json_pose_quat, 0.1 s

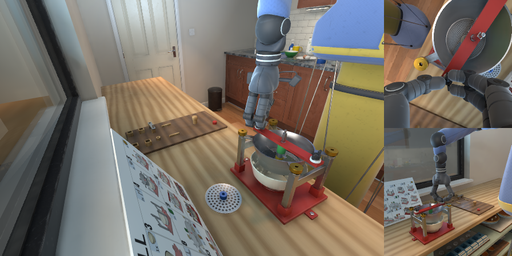R 597 -58 175, 0 0 -100, 94 35 0, 5, tips 0 -16 158, 15 9 160, -15 14 162. Base. Camera 1030 261 455, -44 -75 -49, -84 54 -6
{"arm": {"position": [0.597, -0.058, 0.175], "rotation": [0.000, 0.572, 0.820, 0.000], "gripper": 0.005, "thumb": [0.000, -0.016, 0.158], "index": [0.015, 0.009, 0.160], "middle": [-0.015, 0.014, 0.162]}, "base": [0.000, 0.000, 0.000]}

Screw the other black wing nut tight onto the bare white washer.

{"arm": {"position": [0.597, -0.059, 0.182], "rotation": [-0.001, 0.548, 0.836, 0.000], "gripper": 0.009, "thumb": [0.000, -0.019, 0.158], "index": [0.015, 0.012, 0.159], "middle": [-0.015, 0.015, 0.161]}}
